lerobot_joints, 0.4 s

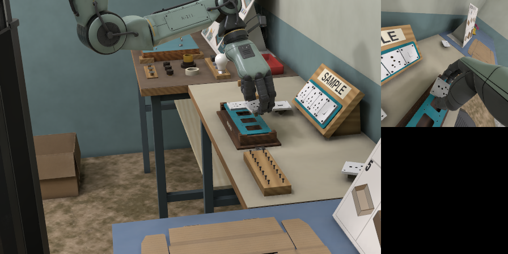R joints -33 9 90 -32 -97 95, 536 166 92, 6 13 -99, 42 -90 -9, 53, tips 19 19 149, 31 91 150, 8 91 150, -13 49 77. Torso joints 794. Base. Camera 528 -1388 619, -10 93 -36, 99 9 -4
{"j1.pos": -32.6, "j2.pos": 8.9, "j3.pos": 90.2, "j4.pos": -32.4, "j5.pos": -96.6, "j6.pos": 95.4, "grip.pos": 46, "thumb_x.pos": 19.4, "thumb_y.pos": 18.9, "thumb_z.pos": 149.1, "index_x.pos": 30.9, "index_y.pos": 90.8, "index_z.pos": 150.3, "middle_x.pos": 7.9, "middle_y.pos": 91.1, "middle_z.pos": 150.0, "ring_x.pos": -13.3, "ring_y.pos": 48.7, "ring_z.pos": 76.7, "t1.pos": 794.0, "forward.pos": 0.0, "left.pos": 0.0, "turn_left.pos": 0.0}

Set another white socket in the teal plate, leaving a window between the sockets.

{"j1.pos": -36.2, "j2.pos": 9.7, "j3.pos": 86.4, "j4.pos": -30.7, "j5.pos": -101.7, "j6.pos": 110.1, "grip.pos": 43, "thumb_x.pos": 19.4, "thumb_y.pos": 21.6, "thumb_z.pos": 149.0, "index_x.pos": 30.8, "index_y.pos": 90.1, "index_z.pos": 150.1, "middle_x.pos": 7.8, "middle_y.pos": 89.7, "middle_z.pos": 149.9, "ring_x.pos": -13.3, "ring_y.pos": 48.7, "ring_z.pos": 77.0, "t1.pos": 794.0, "forward.pos": 0.1, "left.pos": 0.0, "turn_left.pos": 0.0}
